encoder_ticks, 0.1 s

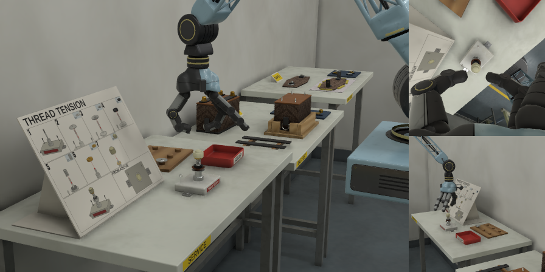R joints -18 27 -23 115 15 42 125, 641 -8 157, 0 0 -100, -76 -65 0, 37, tips 0 -31 158, 30 125 157, 0 29 160, -30 125 157. Torso joints 533. Camera -93 1389 578, 44 -86 -27, -89 -46 0
1848,2350,1791,3353,2220,2521,3469,37,0,-31,158,30,125,157,0,29,160,-30,125,157,533

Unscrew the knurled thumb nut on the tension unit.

1840,2354,1793,3364,2219,2502,3472,37,0,-31,158,30,125,156,0,29,160,-30,125,156,533
